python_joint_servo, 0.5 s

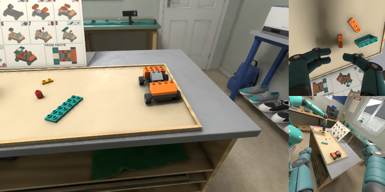R joints 11 56 53 139 124 -74 53, 290 -242 407, 45 86 -23, 84 -33 43, 126, tips 0 -75 146, 12 74 147, -12 74 147. L joints 51 89 -49 91 -98 70 94, 472 522 86, 17 12 -98, 23 96 16, 26, tips 0 22 130, 12 -21 131, -12 -21 130. Torso joints 472. Base. Head 5 35. Camera 195 8 239, 81 7 -58, 9 -100 0
right.servo_j([0.187, 0.983, 0.918, 2.418, 2.160, -1.284, 0.918])
right.gripper.move(0.126)
right.move_thumb(0.000, -0.075, 0.146)
right.move_index(0.012, 0.074, 0.147)
right.move_middle(-0.012, 0.074, 0.147)
left.servo_j([0.883, 1.547, -0.862, 1.589, -1.706, 1.221, 1.648])
left.gripper.move(0.026)
left.move_thumb(0.000, 0.022, 0.130)
left.move_index(0.012, -0.021, 0.131)
left.move_middle(-0.012, -0.021, 0.130)
torso.move(0.472)
base.move(0.000, 0.000, 0.000)
head.move(0.090, 0.619)

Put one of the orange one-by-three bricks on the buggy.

left.servo_j([0.940, 1.398, -0.886, 1.253, -1.577, 1.381, 1.510])
left.move_thumb(0.000, 0.022, 0.129)
left.move_index(0.012, -0.021, 0.130)
left.move_middle(-0.012, -0.022, 0.130)
